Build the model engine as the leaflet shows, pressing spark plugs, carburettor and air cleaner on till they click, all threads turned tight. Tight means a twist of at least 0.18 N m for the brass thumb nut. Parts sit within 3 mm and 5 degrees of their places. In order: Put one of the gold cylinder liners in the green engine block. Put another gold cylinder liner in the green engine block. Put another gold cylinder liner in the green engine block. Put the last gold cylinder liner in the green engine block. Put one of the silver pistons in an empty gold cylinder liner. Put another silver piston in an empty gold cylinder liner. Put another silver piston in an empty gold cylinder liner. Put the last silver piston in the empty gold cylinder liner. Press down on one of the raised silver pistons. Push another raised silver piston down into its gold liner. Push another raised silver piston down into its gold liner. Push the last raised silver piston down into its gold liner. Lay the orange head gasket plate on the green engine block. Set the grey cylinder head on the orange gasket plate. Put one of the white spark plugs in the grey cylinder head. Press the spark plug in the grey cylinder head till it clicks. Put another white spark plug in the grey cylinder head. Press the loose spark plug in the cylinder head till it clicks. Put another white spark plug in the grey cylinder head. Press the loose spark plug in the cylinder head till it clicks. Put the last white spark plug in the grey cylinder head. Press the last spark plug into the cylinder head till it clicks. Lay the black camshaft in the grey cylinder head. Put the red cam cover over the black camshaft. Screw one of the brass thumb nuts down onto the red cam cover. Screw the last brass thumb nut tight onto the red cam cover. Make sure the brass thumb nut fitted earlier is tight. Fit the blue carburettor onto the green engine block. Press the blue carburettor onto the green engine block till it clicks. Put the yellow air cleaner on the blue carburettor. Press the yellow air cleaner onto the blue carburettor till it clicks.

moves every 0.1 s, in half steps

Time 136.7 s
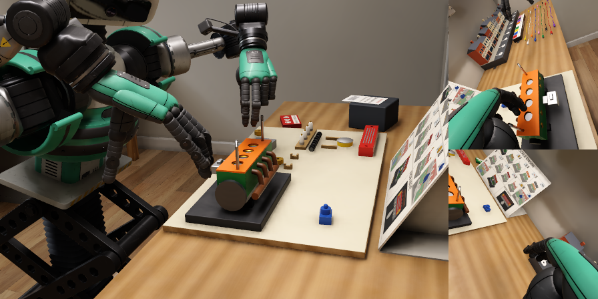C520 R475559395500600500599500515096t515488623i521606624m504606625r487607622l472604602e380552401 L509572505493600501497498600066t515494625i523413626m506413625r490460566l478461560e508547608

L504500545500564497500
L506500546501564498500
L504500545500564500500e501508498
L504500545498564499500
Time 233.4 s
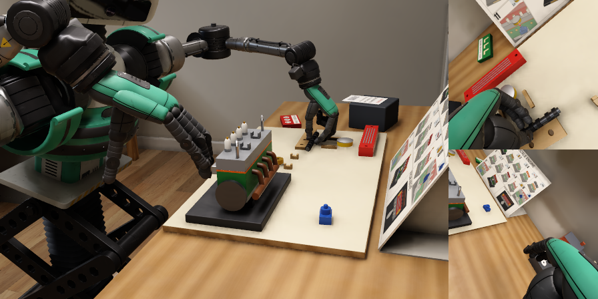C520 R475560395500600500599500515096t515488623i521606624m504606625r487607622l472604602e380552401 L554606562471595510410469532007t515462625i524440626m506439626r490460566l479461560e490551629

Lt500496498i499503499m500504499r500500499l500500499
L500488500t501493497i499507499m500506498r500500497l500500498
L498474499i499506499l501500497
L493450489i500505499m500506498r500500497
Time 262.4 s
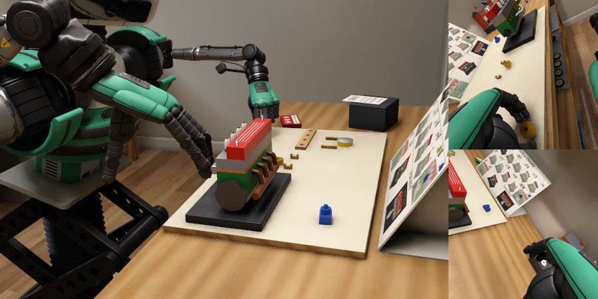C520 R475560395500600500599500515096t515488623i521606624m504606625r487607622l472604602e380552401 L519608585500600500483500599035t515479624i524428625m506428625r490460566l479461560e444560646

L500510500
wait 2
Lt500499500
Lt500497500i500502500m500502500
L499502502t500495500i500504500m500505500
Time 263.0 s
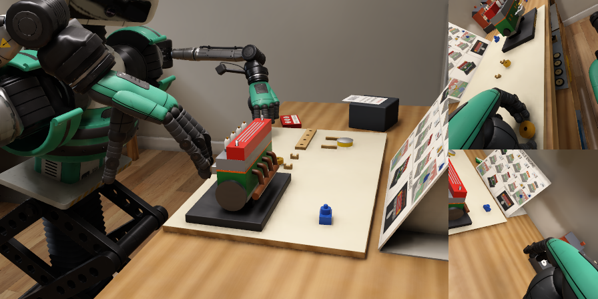C520 R475560395500600500599500515096t515488623i521606624m504606625r487607622l472604602e380552401 L520608585500600500483500599035t515479624i524429625m506428625r490460566l479461560e444559646

L499498502
L500498500i500504500m500505500
L500498500498502499500t500496500i500504500m500505500
L500498500t500496500i500504500
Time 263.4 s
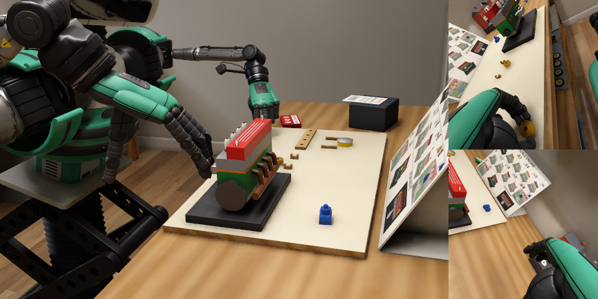C520 R475560395500600500599500515096t515488623i521606624m504606625r487607622l472604602e380552401 L520608585500600500484500599025t515474624i524434625m506435625r490460566l479461560e444559646

Li500504500m500505500
Lt500499500i500504500m500505500
L500498500i500499500m500501500
L500486497500498500500t501494499i500501500m500501499r500500499l500500499
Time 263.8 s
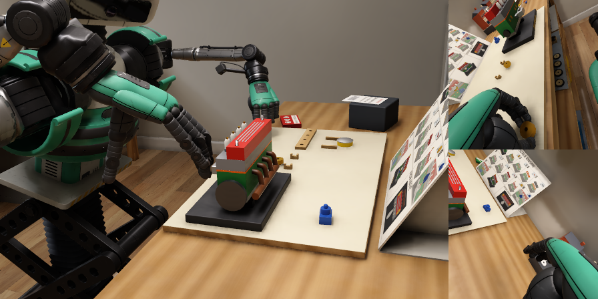C520 R475560395500600500599500515096t515488623i521606624m504606625r487607622l472604602e380552401 L520607585500600500484500599021t515474625i524437625m506439626r490460566l479461560e444559646

L501474490500494500500t501487497i499503499m500503498r500500497l500500497
L498462462500482500500t501484496i499507498m500506497l501500497
L497456432500472500500t501487496r500500497
L495454412500466500500t501487496i499509497m499508497r500500497l501499497e526494501
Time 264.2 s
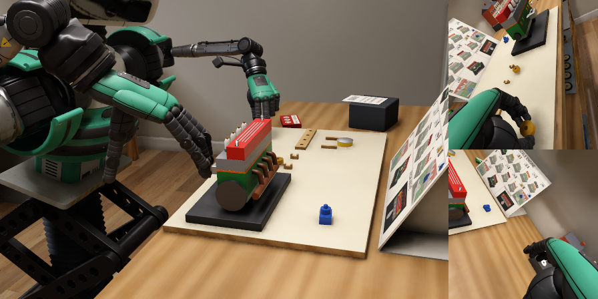C520 R475559395500600500599500515096t515488623i521606624m504606625r487607622l472604602e380552401 L519600577500600500472500596018t515470624i524436625m507438625r490460563l479461557e445558646

L494454404500462500500i499508498e545492496
L494452401499460502500r500500497e563490493
L494454401499460502500m500506498r500500497l500500498
L495454402500460500500
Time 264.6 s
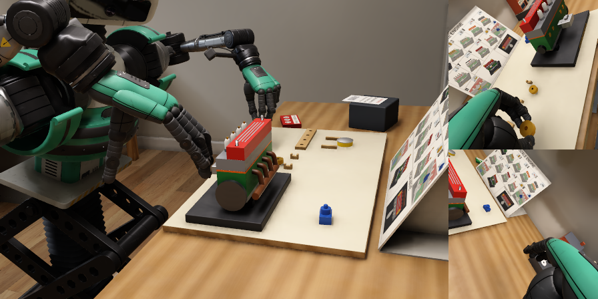C520 R475559395500600500599500515096t515488623i521606624m504606625r487607622l472604602e380552401 L518590556500600500445500584018t515471624i524436625m506439625r490460560l479460554e459556645

L495456402502460501500r500499497l500500498
L495454402499460502500
L495454402497460500500
L495454402500460500500r499499499l500499499
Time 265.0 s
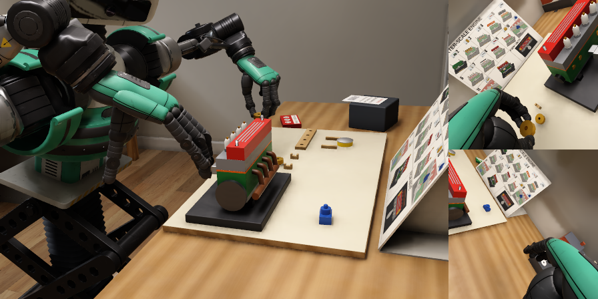C520 R475560395500600500599500515096t515488623i521606624m504606625r487607622l472604602e380552401 L517580534500600500423500564018t515470624i524436625m506439625r491459557l479460552e485549633

L497454401500460500500e613444386
L495456400500460500500
L494456401501460498500r500499499l500499499
L494456404501462498500
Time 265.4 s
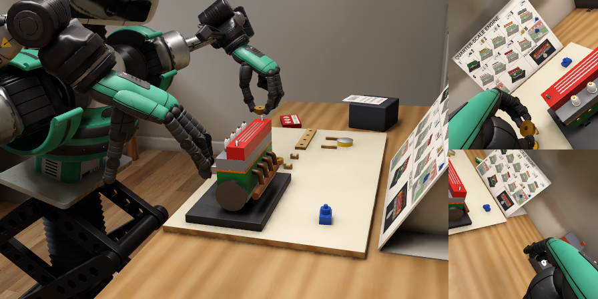C520 R475560395500600500599500515096t515488623i521606624m504606625r487607622l472604602e380552401 L517570513500600500408500538018t515470624i524436625m506439625r490458556l478459551e507537606

L495460412500464500500
L496482436500474500500e515466411
L498504465498486499500e506486453
L499508489e502496486
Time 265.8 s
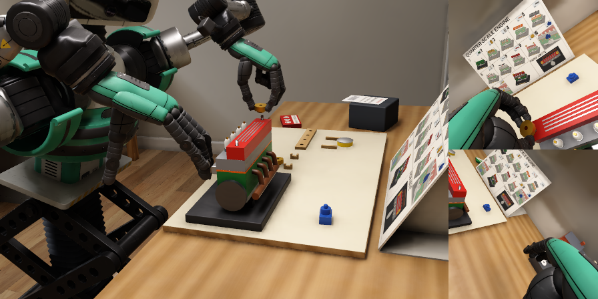C520 R475560395500600500599500515096t515488623i521606624m504606625r487607622l472604602e380552401 L516566498500600500402500519018t515470624i524436625m506439625r490458556l478458551e511530586

hold
L499500502500500500500
hold
hold
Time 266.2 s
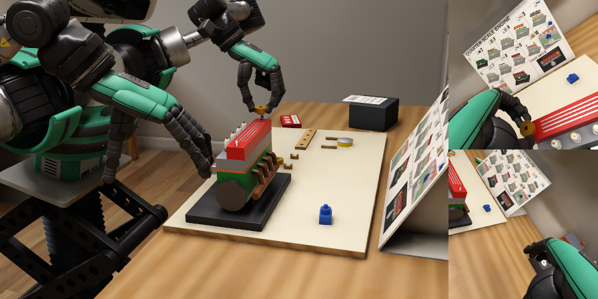C520 R475560395500600500599500515096t515488623i521606624m504606625r487607622l472604602e379551401 L516566498500600500402500518018t515470624i524436625m506439625r490458556l478458551e511529585

L502504504497500497500
L501506508494500498500
L501504506
L500502503498502499500
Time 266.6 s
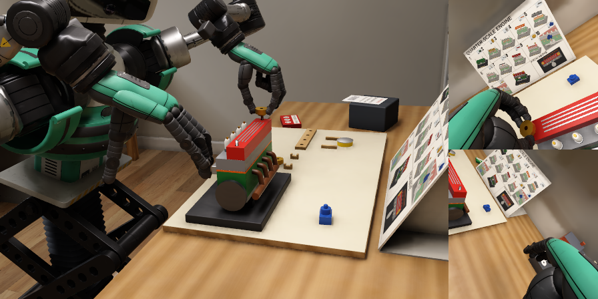C520 R475560395500600500599500515096t515488623i521606624m504606625r487607622l472604602e379551401 L516567499501600497402501518018t515470624i524436625m506439625r490458556l478458551e511530587

L500500500
hold
L500500500
L500500500
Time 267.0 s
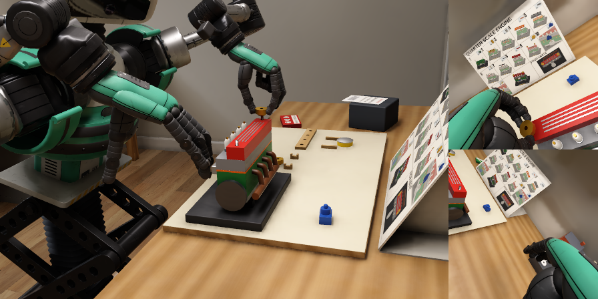C520 R475560395500600500599500515096t515488623i521606624m504606625r487607622l472604602e379551401 L516567499502600497402502519018t515470624i524436625m506439625r490458556l478458551e511531588

L501500498
L501504498
L503508500
L500510500
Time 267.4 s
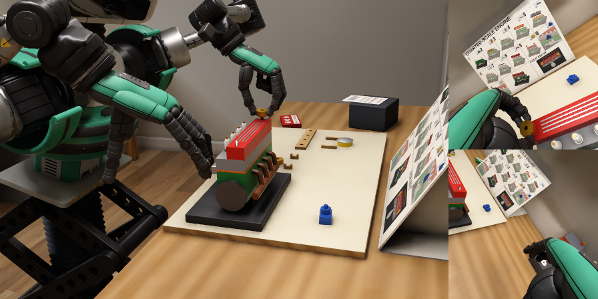C520 R475560395500600500599500515096t515488623i521606624m504606625r487607622l472604602e379551401 L517568499501600498402502519018t515470624i524436625m506439625r490458556l478458551e511531588

L499510502
L500506500
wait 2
L500500500500500500500
hold
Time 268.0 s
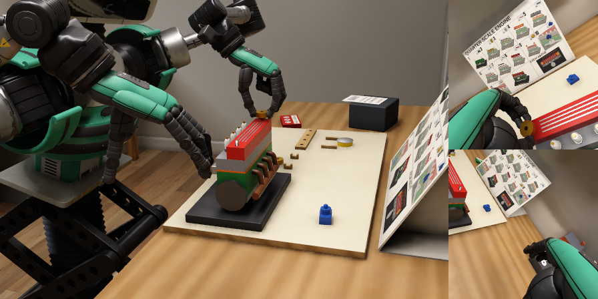C520 R475560395500600500599500515096t515488623i521606624m504606625r487607622l472604602e379551401 L516569499502600497402503519018t515471624i524437625m506439625r490458556l478458551e512531588

hold
hold
L500500500
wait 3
Lt502487497m500505498r500499500
L500502500t501494499i499504499m500502499
L500506500t500501500i500499500m500499500r500501500
Lr500501500
Lt500501500i500498500m500498500
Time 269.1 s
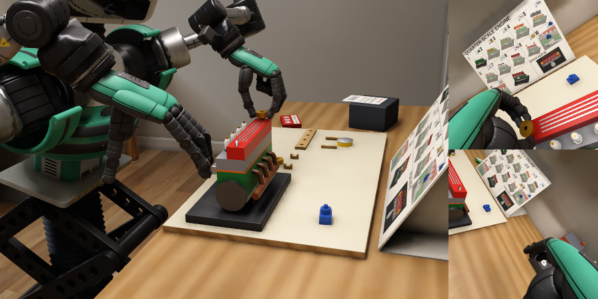C520 R475560395500600500599500515096t515488623i521606624m504606625r487607622l472604602e379551401 L516569499502600497402503519020t515472624i524436625m506438625r490458556l478458551e512532588

Lt500502500i500498500m500498500
L502500501t500503500i500497500m500496500
L515498510t500507500i500494500m500491500r500501504l500501501
L530496517t500505500l500502505
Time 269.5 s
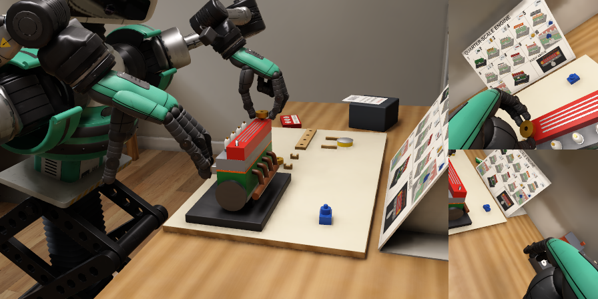C520 R475560395500600500599500515096t515488623i521606624m504606625r487607622l472604602e379551401 L518570499502600497402502519028t515476624i524432625m506434625r490459556l478458551e512532589

L542498509i500496500r500501507l500502504
L548498496t501499500r500501505l501501506
L536498478t502496500r500500504
L519498464t504494500r500500502l501500504
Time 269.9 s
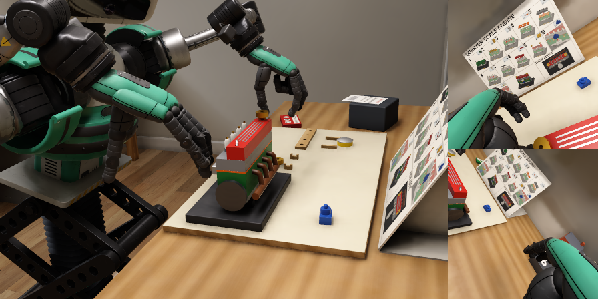C520 R475559396500600500599500515096t515488623i521606624m504606625r487607622l472604602e379551401 L526569499502600497402502519039t511482624i524428625m506428625r490460564l479460557e512534590

L496500461t506494500r500500502l500500502
L475500464t507498500
L461500481t507502500e499484476
L455502501t505505501r500500501e497488495
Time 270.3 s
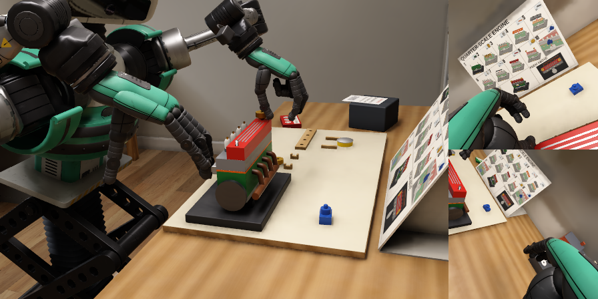C520 R475560395500600500599500515096t515488623i521606624m504606625r487607622l472604602e379551401 L524569493502600497402502519030t517473624i524428625m506428625r490460565l479461559e513532583

L464502522t501505501
L481500536t499505501
L502500538t497503500
L521500531t494502500
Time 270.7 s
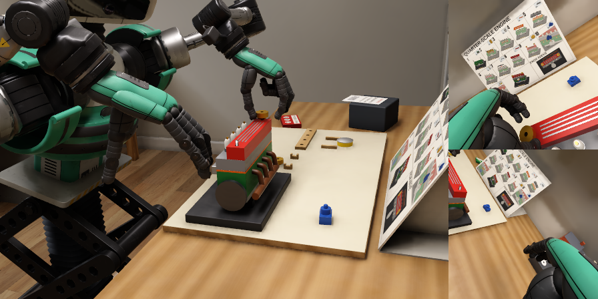C520 R475560395500600500599500515096t515488623i521606624m504606625r487607622l472604602e379551401 L519569498502600497402503519038t521481625i524428625m506428625r490460566l479460559e512532588

L536500517t493499500
L543500499t493495499
L536498478t496491499
L522498464t500490499
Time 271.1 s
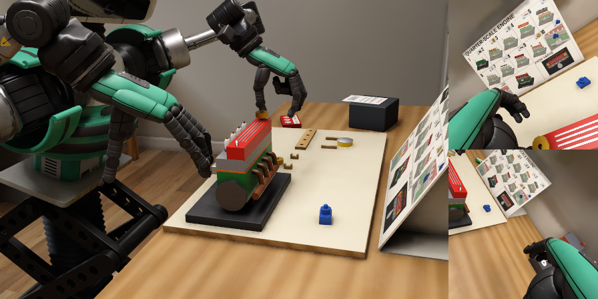C520 R475559396500600500599500515096t515488623i521606624m504606625r487607622l472604602e379551401 L526570499501600497402502519040t509484624i524428625m506428625r490460566l479460559e512534590

L499498460t505491499
L477500465t508494500e502486463
L461500481t508500501
L456502500t507505502
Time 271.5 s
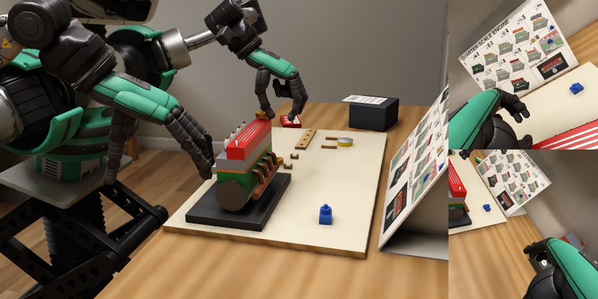C520 R475560395500600500599500515096t515488623i521606624m504606625r487607622l472604602e380552401 L523569493502600497402502519024t514468622i524428625m506428625r490460566l479460559e513532583

L463502519t504510502
L478502536t500511502
L501500540t496510501
L522500534t493507501
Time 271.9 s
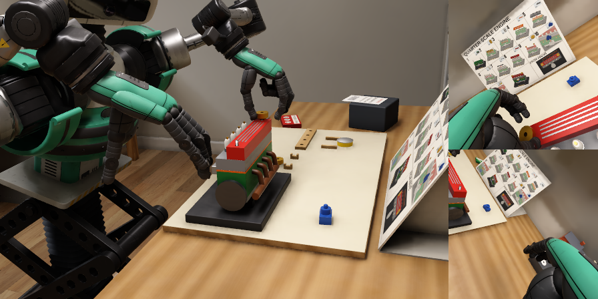C520 R475560395500600500599500515096t515488623i521606624m504606625r487607622l472604602e380552401 L519570498502600497402503519037t522480625i524428625m506428625r490460566l479460559e512533588

L537500518t492502500
L543500499t493497500
L536500478t495493499
L521498463t500491499
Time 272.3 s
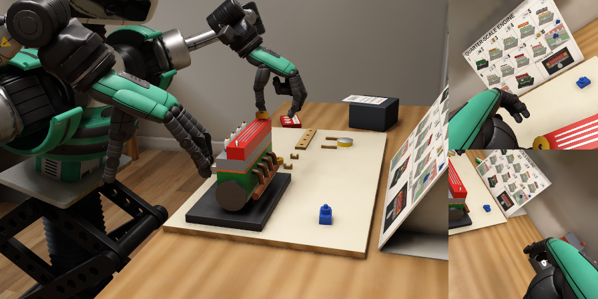C520 R475559396500600500599500515096t515488623i521606624m504606625r487607622l472604602e380552401 L526570499502600497402502519043t509486625i524428625m506428625r490460566l479460559e512534590

L499498460t504490499e504488461
L477500465t509493500e501484464
L460500480t510499501
L453502500t509505502
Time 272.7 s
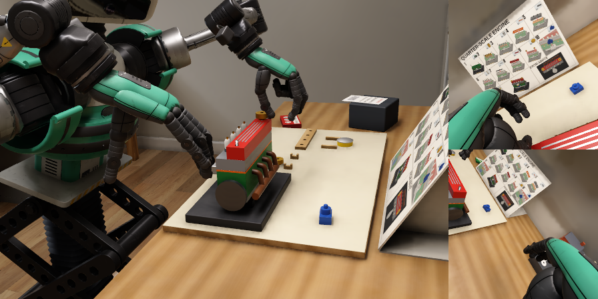C520 R475560395500600500599500515096t515488623i521606624m504606625r487607622l472604602e379551401 L524569493502600497402502519025t514468622i524428625m506428625r490460566l479460559e513532583

L456502521t505510502
L462502536t500511502
L480498527t497508501
L494498510t497503500
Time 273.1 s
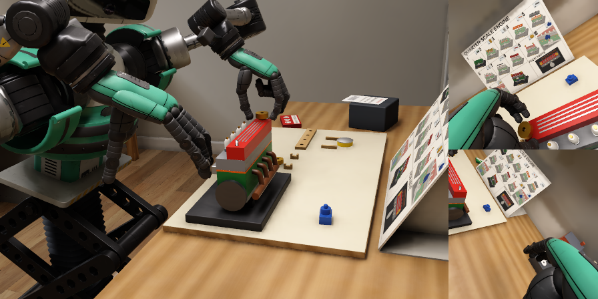C520 R475559395500600500599500515096t515488623i521606624m504606625r487607622l472604602e379551401 L516570498502600497402503519035t519479625i524428625m506428625r490460566l479460559e512532587

L498500499502500501500t497500500
hold
L503500503t498498500
L520500514t499499500
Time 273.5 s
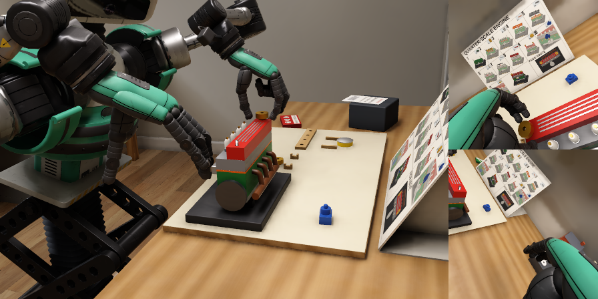C520 R475560395500600500599500515096t515488623i521606624m504606625r487607622l472604602e379551401 L516570498502600498402502519036t516479625i524428625m506428625r490460566l479460559e512532587

L537500521
L545500512
L542500496
L532500477t501494499
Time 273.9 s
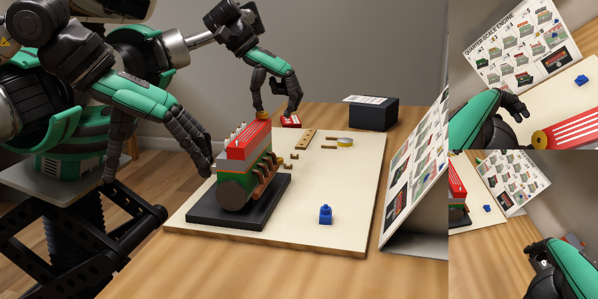C520 R475559396500600500599500515096t515488623i521606624m504606625r487607622l472604602e379551401 L525570501501600498402502519040t512483625i524428625m506428625r490460566l479460559e512534591

L519500464t503493499
L498498459t506494500e504486464
L475500464t508497500
L461500481t507502501
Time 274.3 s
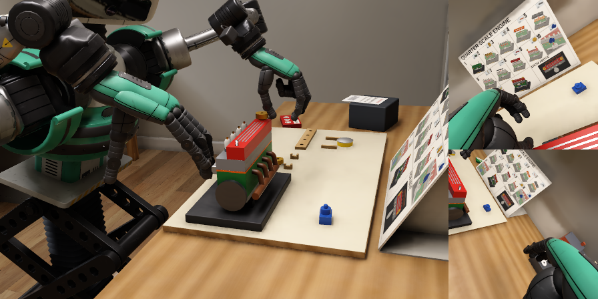C520 R475560395500600500599500515096t515488623i521606624m504606625r487607622l472604602e380552401 L526570494501600498402502519028t514472623i524428625m506428625r490460566l479460559e513533584

L453500500t505505501
L455500523t502507501
L464498537t499507501
L481498526t497504501
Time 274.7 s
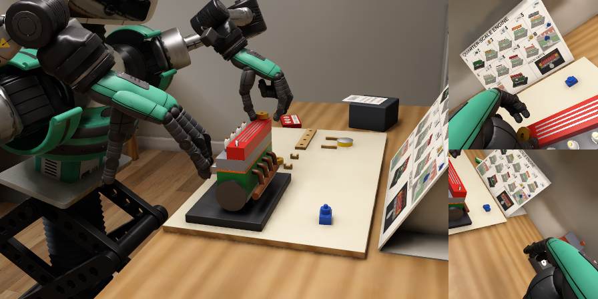C520 R475560395500600500599500515096t515488623i521606624m504606625r487607622l472604602e380552401 L517570497502600497402502519034t519477624i524428625m506428625r490460566l479460559e512532586

L494500508t497502500
L498500499t497500500
hold
L503498503
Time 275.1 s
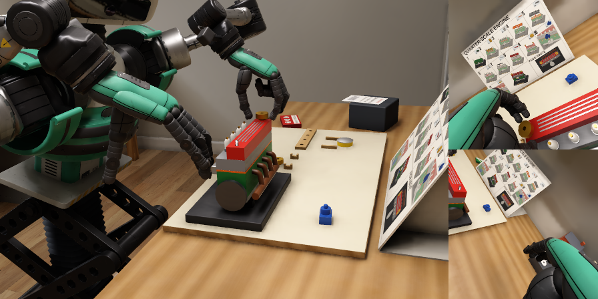C520 R475560395500600500599500515096t515488623i521606624m504606625r487607622l472604602e380552401 L516570498502600498402502519035t516479624i524428625m506428625r490460566l479460559e512532587

L519500511
L539502519
L545502512
L544500497
